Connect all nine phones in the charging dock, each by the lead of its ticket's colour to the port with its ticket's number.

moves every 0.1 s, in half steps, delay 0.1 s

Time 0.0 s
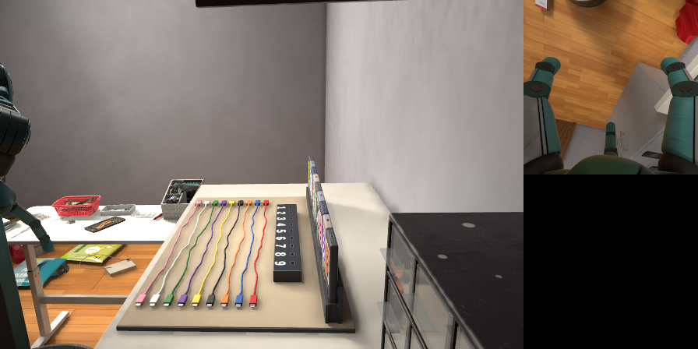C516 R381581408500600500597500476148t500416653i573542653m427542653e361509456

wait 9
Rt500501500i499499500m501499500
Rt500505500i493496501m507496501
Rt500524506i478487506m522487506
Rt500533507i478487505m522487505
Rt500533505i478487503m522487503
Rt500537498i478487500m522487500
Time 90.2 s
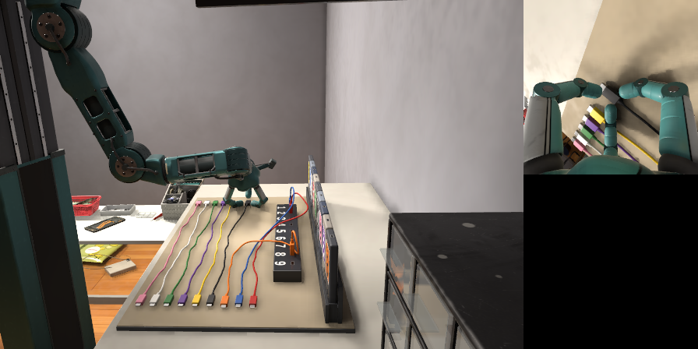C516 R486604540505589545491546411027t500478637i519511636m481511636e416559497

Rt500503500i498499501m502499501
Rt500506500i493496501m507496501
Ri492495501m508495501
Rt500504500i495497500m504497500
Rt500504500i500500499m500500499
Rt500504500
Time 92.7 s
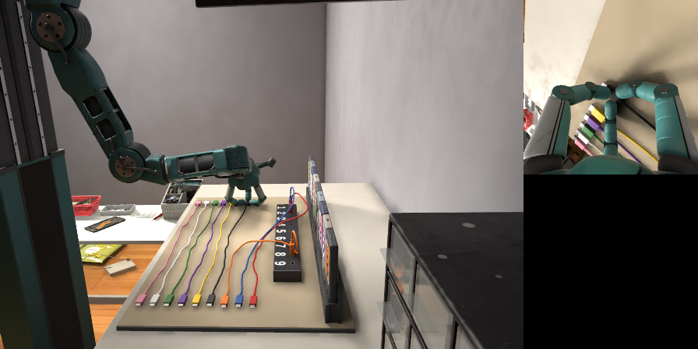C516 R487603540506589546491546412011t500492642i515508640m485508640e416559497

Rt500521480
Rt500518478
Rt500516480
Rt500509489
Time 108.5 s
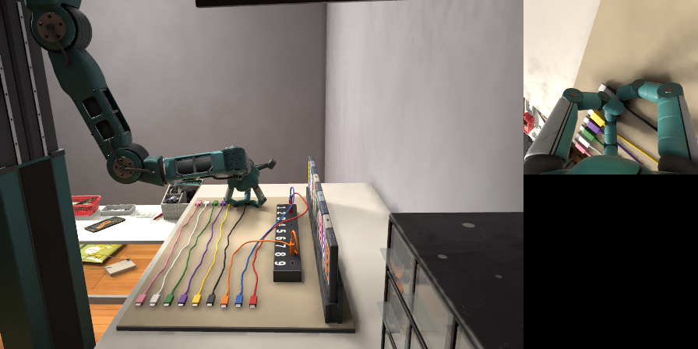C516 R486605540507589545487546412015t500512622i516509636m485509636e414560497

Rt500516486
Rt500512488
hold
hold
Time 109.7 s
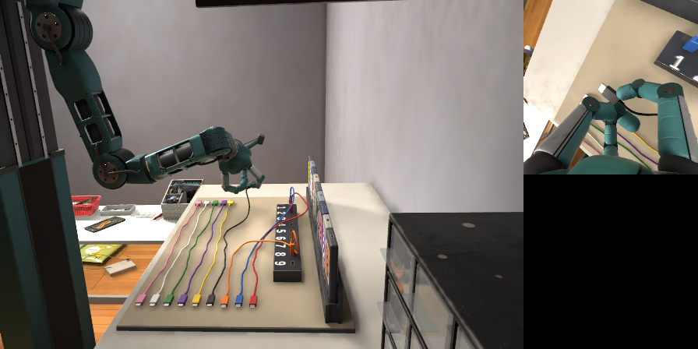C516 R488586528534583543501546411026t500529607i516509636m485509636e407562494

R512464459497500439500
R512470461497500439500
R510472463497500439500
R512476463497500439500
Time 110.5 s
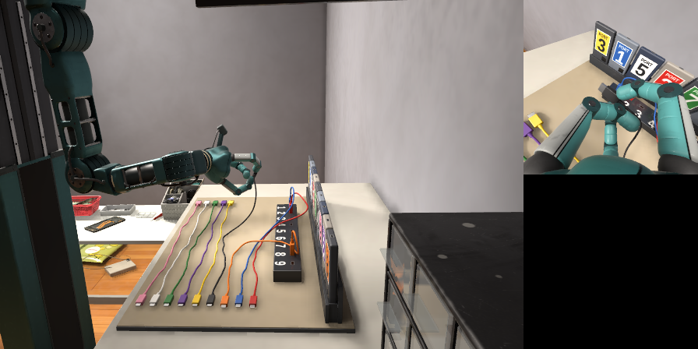C516 R494573512586533540535521409026t500529607i516509636m485509636e389565495

R517490466472494445500
R517492466468496448500
R519492465465498450500
R519494465461502453500
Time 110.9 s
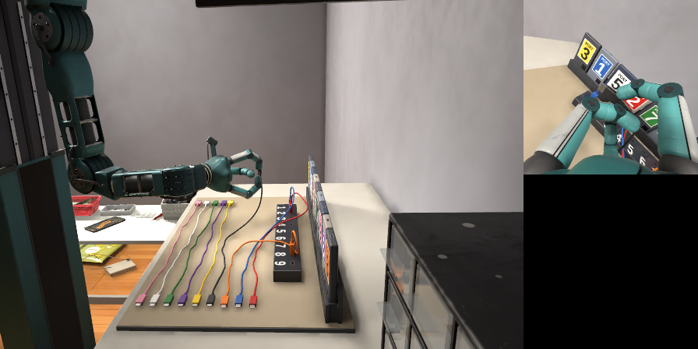C516 R497571505592507539540488409026t500529607i516509636m485509636e391565494

R521496465458506458500
R523500462454510467500
R525502462448512476500
R525504462445516489500
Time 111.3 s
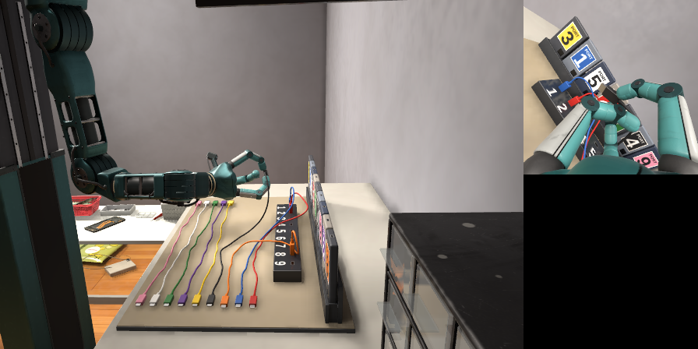C516 R502570497593494536528451418026t500529607i516509636m485509636e394565492

R525506462443518502500
R523510466443518512500
R524512468442516515500
R522518471443516519500
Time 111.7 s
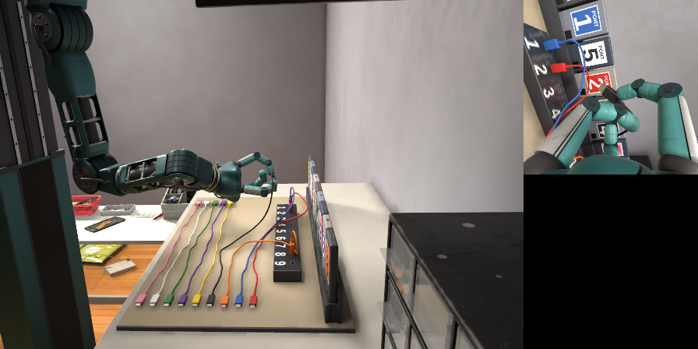C516 R507572490596509525522422441026t500529607i516509636m485509636e395564492

R520520471445514520500
R521522473445512520500
R519528475443510521500
R522540479443508522500
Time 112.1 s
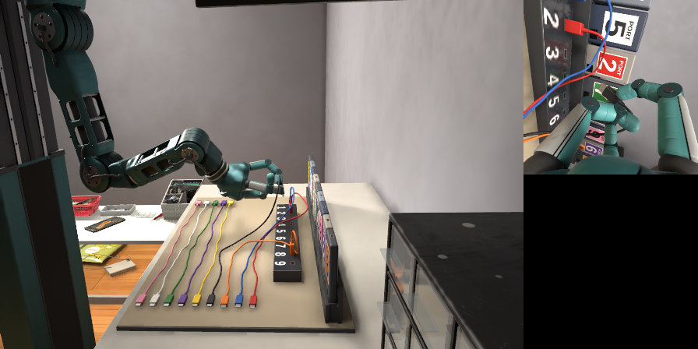C516 R511577483595528509530409473026t500529607i516509636m485509636e400564492

R524550480449508521500
R526560486466504513500
R521566493
R512550497
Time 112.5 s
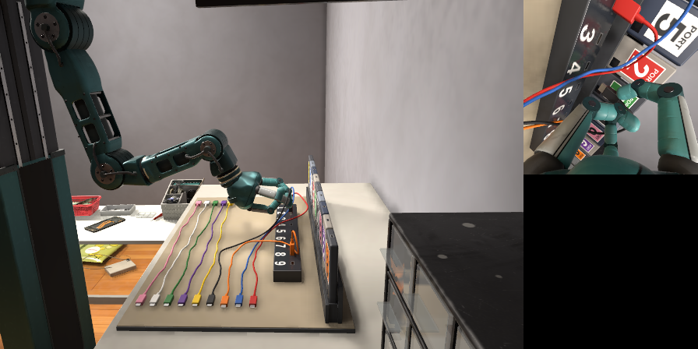C516 R516588480591540496540409499026t500529607i516509636m485509636e406562493

R504526499
hold
hold
hold
R500502498
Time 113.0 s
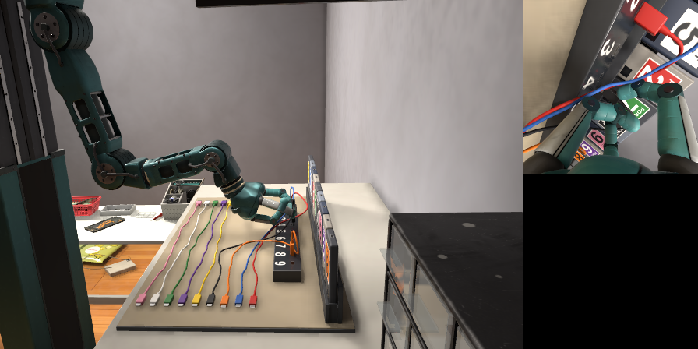C516 R517593479591540495540409499026t500529607i516509636m485509636e407562493

R500504500
R497504505
R496502509
R494500511
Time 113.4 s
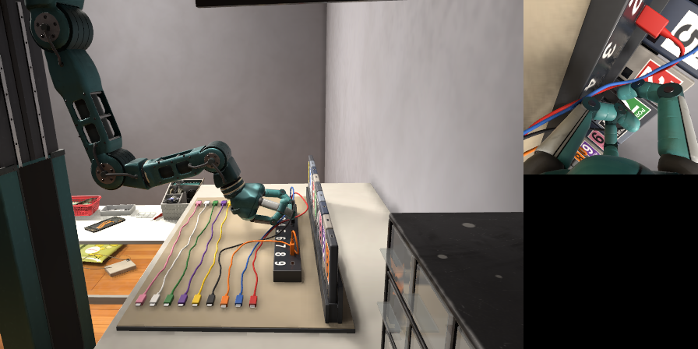C516 R517594480591541495541409499026t500529607i516509636m485509636e407562493

R495500513
R495500515
R495500515
R495500513
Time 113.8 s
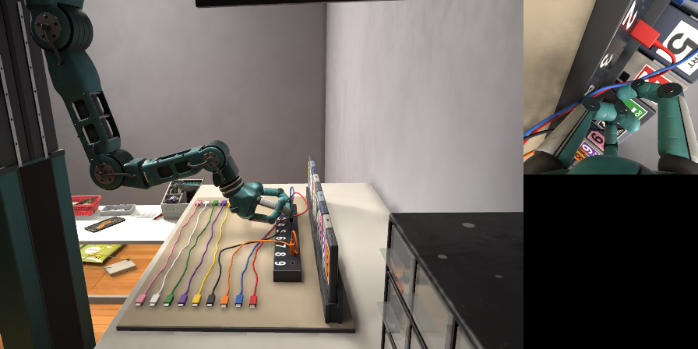C516 R516594483591541495541409499026t500529607i516509636m485509636e405563494

R494500511
hold
hold
R503500495
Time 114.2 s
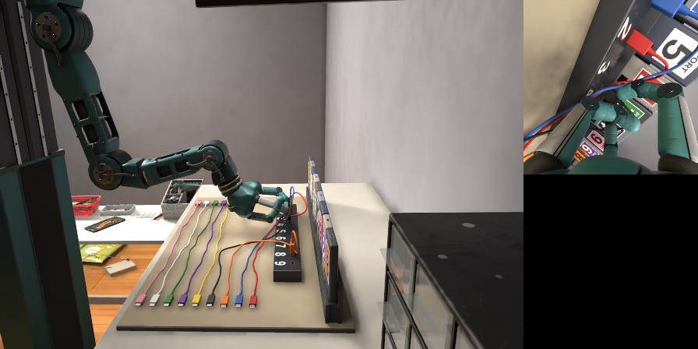C516 R515594485591541495541409499026t500529607i516509636m485509636e404563494

R506498489
hold
R501500496
hold
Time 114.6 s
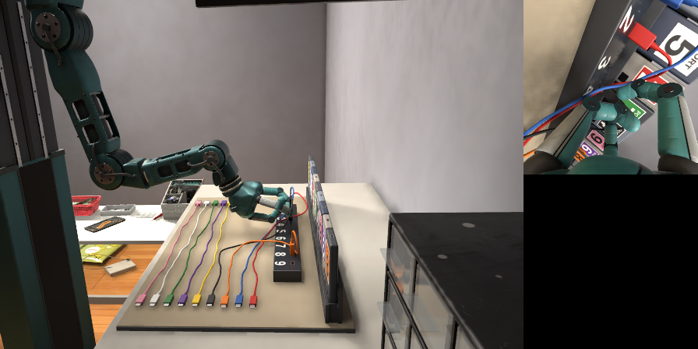C516 R515593483591540495540409499026t500529607i516509636m485509636e405563494

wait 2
R500502500
R500504500
R500504500
R498504502
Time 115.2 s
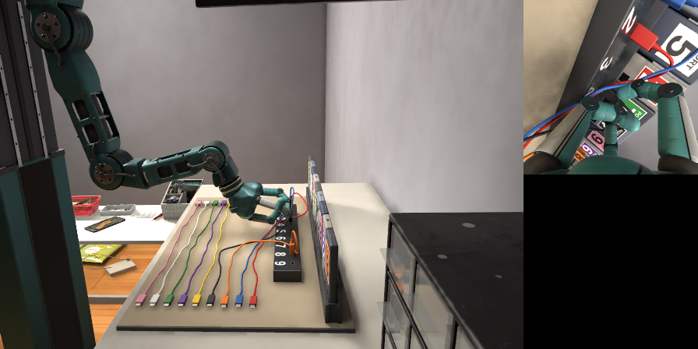C516 R515594483591540495540409499026t500529607i516509636m485509636e405563494

hold
R500502500
R503502497
R502502498
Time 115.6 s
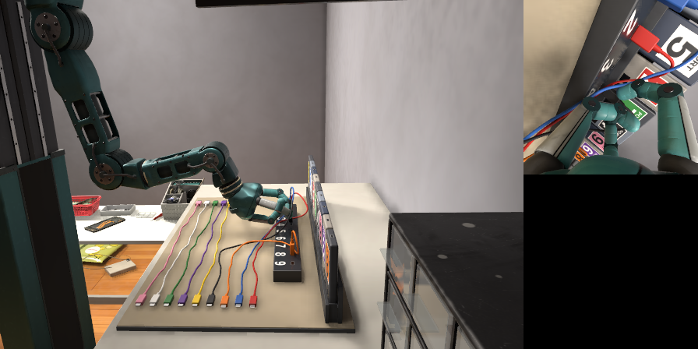C516 R515594483591540495540409499026t500529607i516509636m485509636e405563494

R500504498
R498504500
hold
R500504502
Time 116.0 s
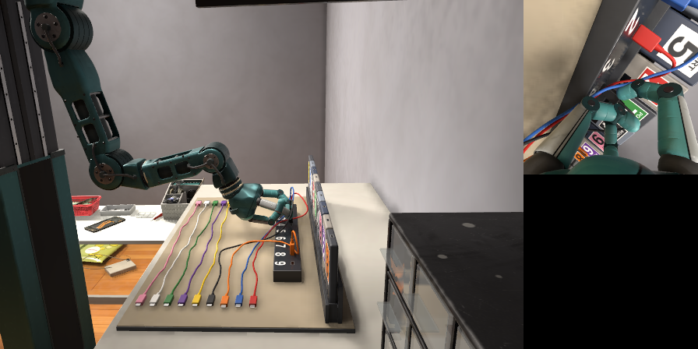C516 R515595483591540495540409499026t500529607i516509636m485509636e405563494

hold
hold
hold
hold
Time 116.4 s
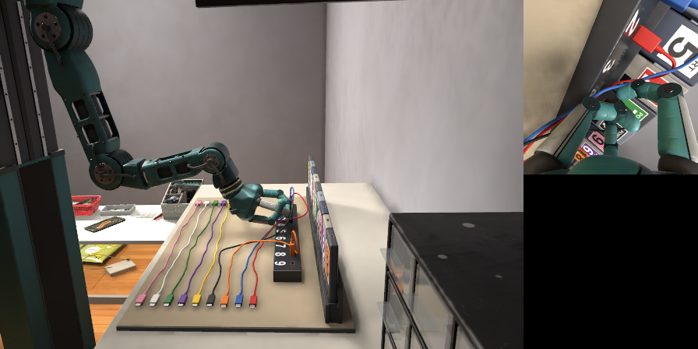C516 R516595483591540495540409499026t500529607i515509635m485509636e405563494

R500506500500500502500
R500508500
R500510500501500504500
R500510500
R500512500499500506500
R500514500
R500514500
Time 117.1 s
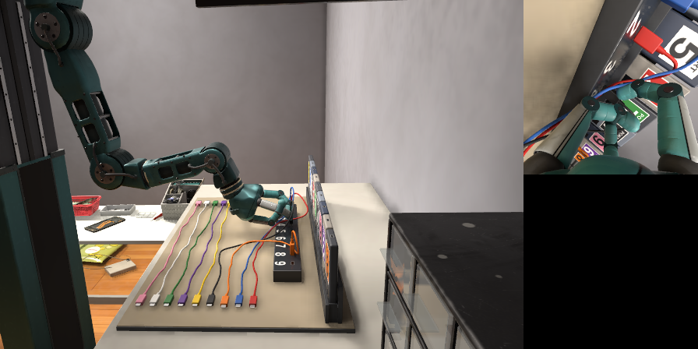C516 R516595483591542495542409499027t500530607i516509635m485509636e406563494

R498516500
R498514500
R498514500
R500516500
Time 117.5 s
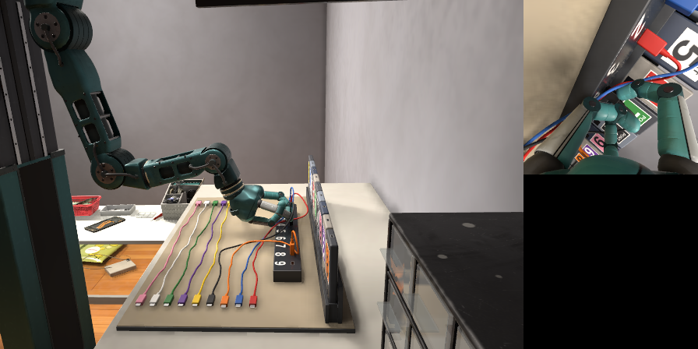C516 R516596483590543495543410499027t500530606i516509635m485509636e406563494

R498518500
R498518500
hold
R498518500501500504500
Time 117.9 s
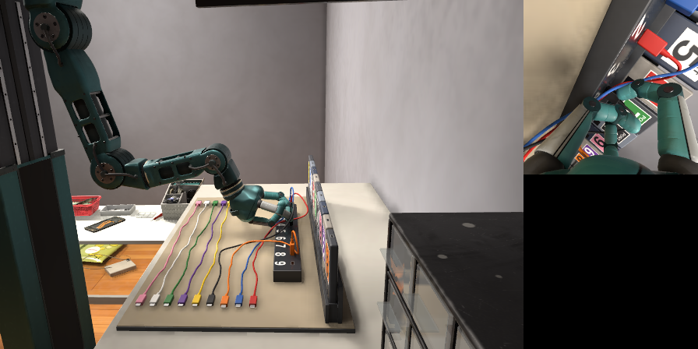C516 R516596483591542495542409499027t500530606i516509635m485509636e406562494

hold
hold
R498510500t500499501
R498502500i484491488m516491488
hold
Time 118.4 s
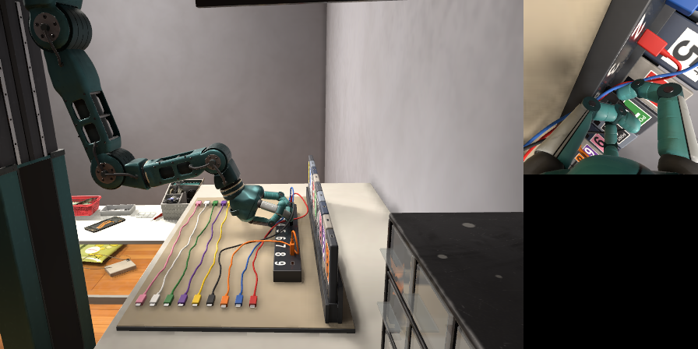C516 R516596483590543495543410499027t500530606i516509636m485509636e406562494

Rt500499501
hold
hold
R500502500i501501501m499501501
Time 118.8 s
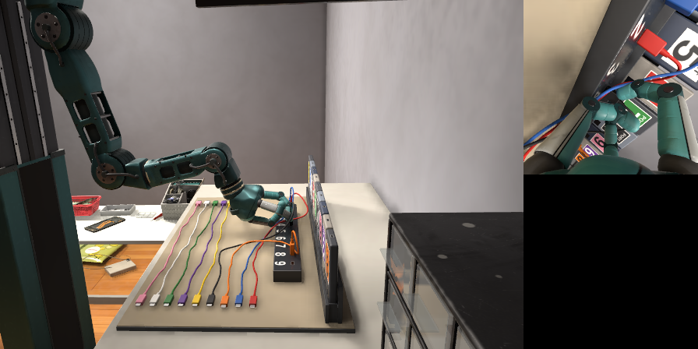C516 R515596483590544495544410499026t500529607i515509636m485509636e406563494

Ri499499500m501499500
hold
Ri499500500m501500500
hold
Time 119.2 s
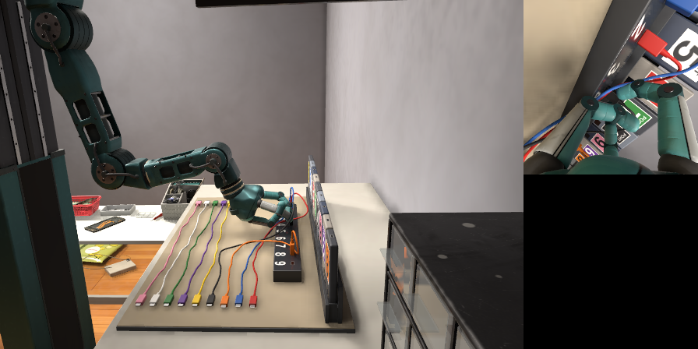C516 R515597483590544495544410498026t500529607i516509636m485509637e406563494

hold
hold
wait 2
R480496500t500499500i498499501m502499501
R460488503502502500500
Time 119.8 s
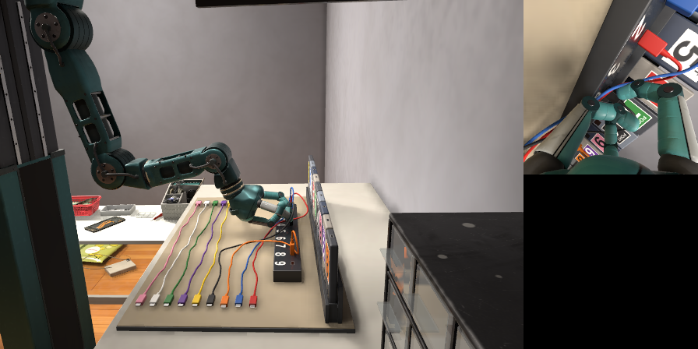C516 R515597483590544495544410498026t500529607i516509637m485509637e406563494

R452476506512510499500t500500499i498499501
R463462510522518497500t500500498i498499501m502499501
R478462513528522498500t500501498i498499501m502499501
R491470514533522499500t500501498i498499501m502499501
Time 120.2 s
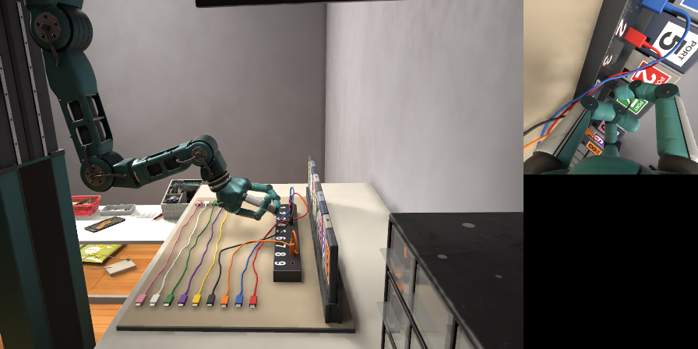C516 R507591485590543492542410486022t500528606i513508638m487508638e399564495

R499478515533522499500t500500498i498499501m502499501
R499482516533522501500t500499500i498499501m502499501
R498484519531522503500i498499500m502499500
R498484519532520505500t500499500i498499501m502499501
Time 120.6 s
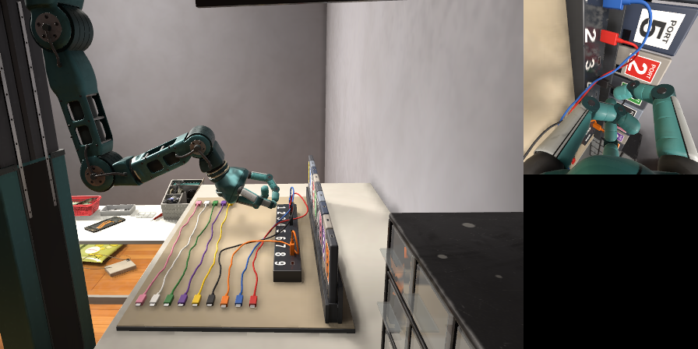C516 R506586488588546488538417459019t500528604i511506639m489506640e399564495

R498488519532520505500i498499500m502499500
R496490521534520507500t500500498i498499500m502499500
R495492524535518509500t500500498i498499500m502499500
R495492526533518511500i498499500m502499500
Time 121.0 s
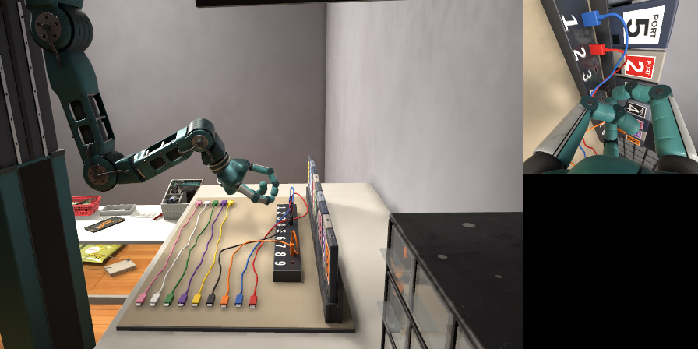C516 R505584492584553487533431436016t500528603i509505639m491505640e400564495

R493494526531518512500t500501500i498499500m502499500
R492496528532516514500t500501501i498499500m502499500
R490498531532516516500i498499500m502499500
R489496533532516518500t500499499i498499500
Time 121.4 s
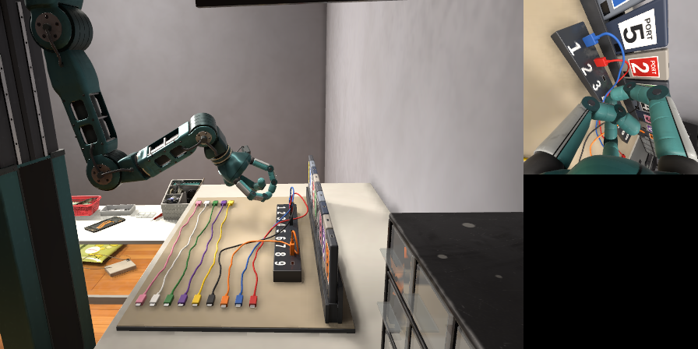C516 R504583498578562490529450418014t500529603i508504640m493504640e403563495

R487496536532514518500t500499500i498499500m502499500
R485498536530514518500t500499500i498499501m501499501
R483500536531512520500t500500499i499499501
R481498537529512522500m501500501
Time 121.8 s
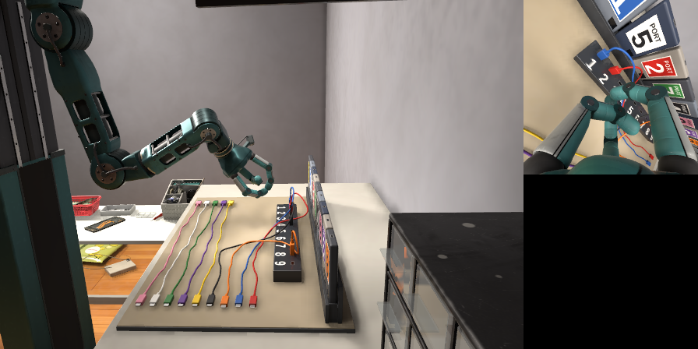C516 R501583505568573497524473407013t500528603i507504641m493504642e405563495

R481498537530510524500i500500501m500500501
R480498539528510527500i500500501m500500501
R478498540528510527500t500500501i500500501m500500501
R474498542528508527500i500500501m500500501
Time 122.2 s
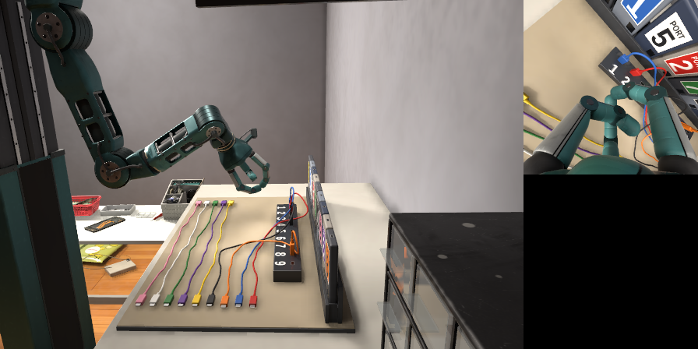C516 R496583513555583509519497402014t500528601i508504643m492505643e408562495

R472498541527506529500i500500501m500500501
R470498541525506529500t500500499i501500501m499500501
R470498539523506530500t500499499i501501501m499501501
R468502540523504532500i501501501m499501501
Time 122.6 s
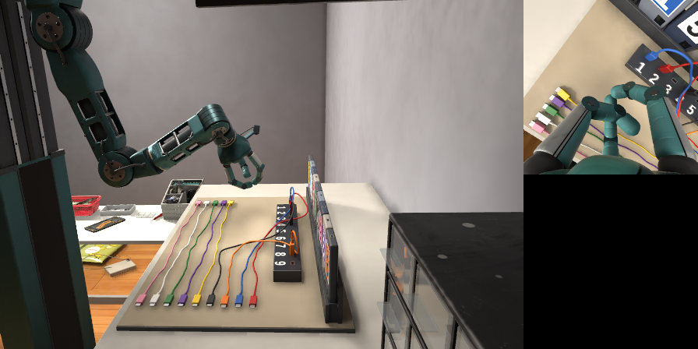C516 R490583522538590522512519403014t500528602i508505644m492505645e410562495

R467502538524502534500t500500499m499501501
R465506536524502534500i501500501m499500501
R465514536521502532500i501500501m499500501
R462526535519502533500t500500501m499500501
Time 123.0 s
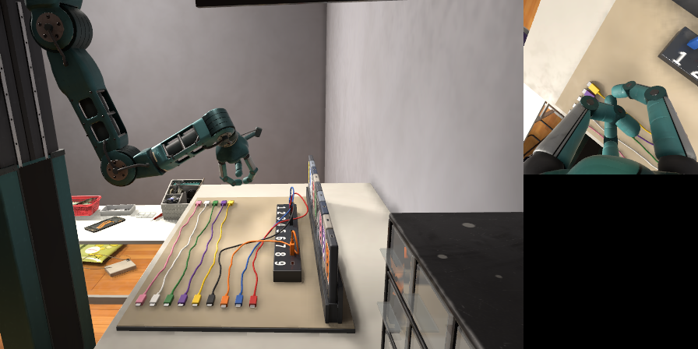C516 R483584531518591537504537407016t500528601i509505645m491505646e411561495

R465548526514502528500i501500501m499500501
R469562517508502519500t500501502i501500501m499500501
R481548508504500509500t500501502m499500501
R492520502i501500501m499500501
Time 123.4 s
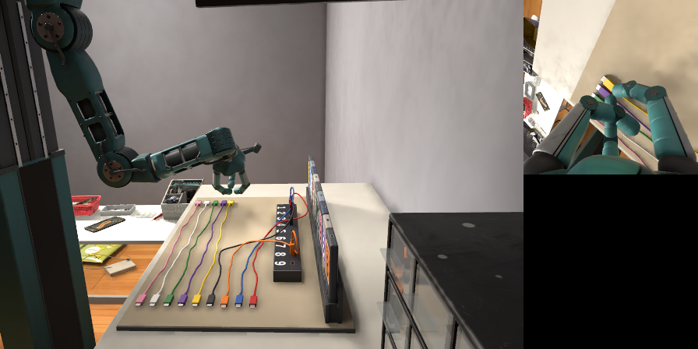C516 R475594536503589545496545411018t500528602i510506647m490506647e409562496

Rt500499499i501500501m499500501
Rt500499500m499500501
R500502500500502500500t500500501i505503505m496503505
R494514499500512500500t500501502
R489528498500522500500
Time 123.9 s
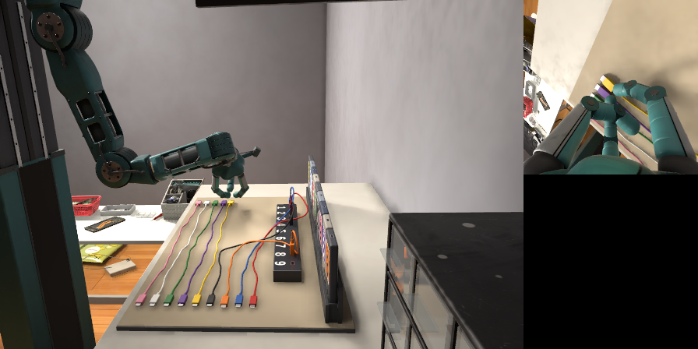C516 R475595536503589545496545411020t500528603i512507649m488507649e408562496

R490530500500518500500t500501502
R496522501t500501502
R500512500
R502506500
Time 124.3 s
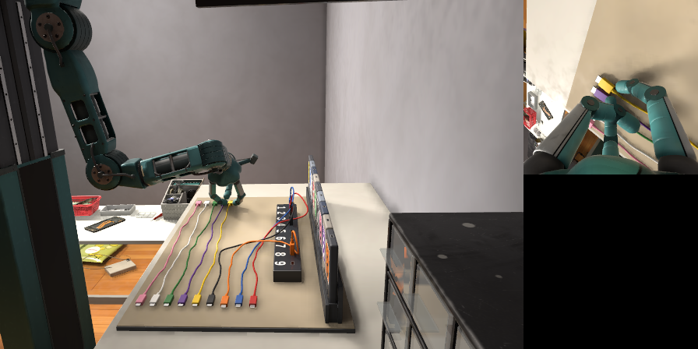C516 R474600536507589545486545412026t500529606i515509652m485508652e402564496

R512502499
R520500498
R526498496
R527500494
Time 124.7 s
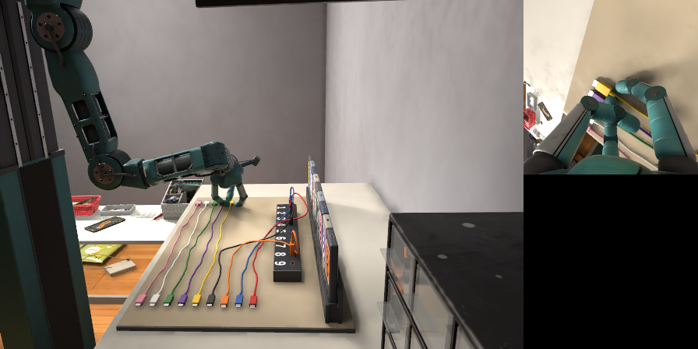C516 R476601536507589545486545412027t500530606i515509652m485509652e403563496

R528500496
R526498496
R514492499
R502486500
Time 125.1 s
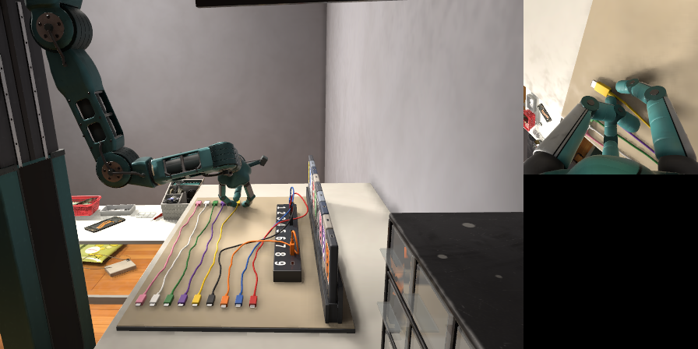C516 R481601535507589545486545412027t500529606i515509652m485509653e409562496

R493476504
R490472508
R493480508
hold
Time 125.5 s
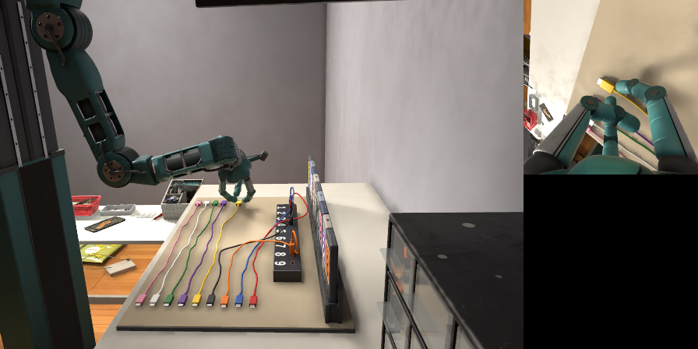C516 R481596535507589545486545412027t500530606i515509652m485509653e409562496

hold
R500500500
Rt500489511i502501492m498501492
R499504504500496500500t500463526i504502484m496502484
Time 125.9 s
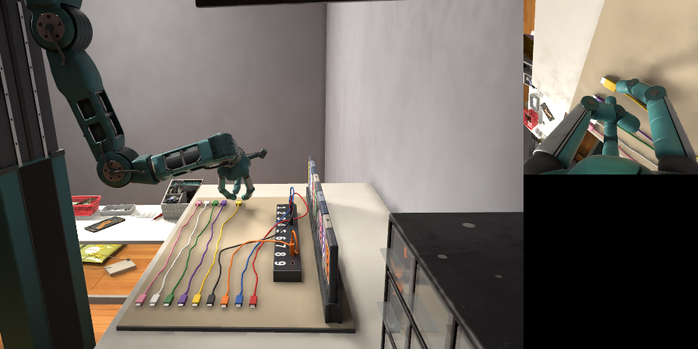C516 R480595536507589545486545412027t500530606i515509652m485509653e409562496

R498508511500490500500t500455527
R497510513500488500500t500464518
R499510513500488500500t500478508
R497512513500488500500
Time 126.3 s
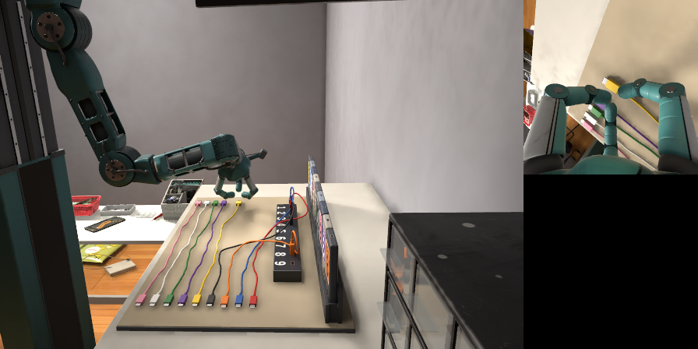C516 R480597538505589545491545411020t500487634i518511637m482510637e410561496

R499512513500488500500
R498518509500492500500t500499500
R501524504t500500499
R500524500
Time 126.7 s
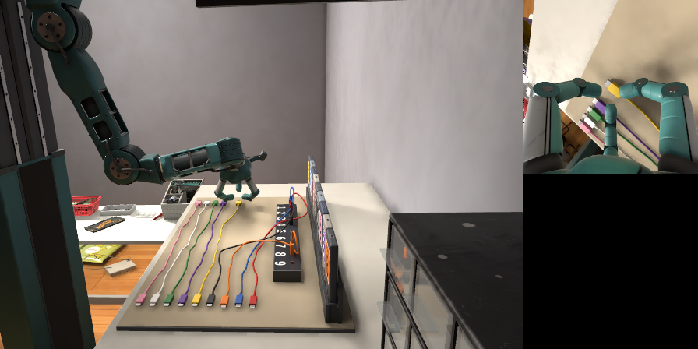C516 R480599540502589545498545411028t500477638i519511636m481511637e413561497

R500520500
R500516498
R500512500
R500506500
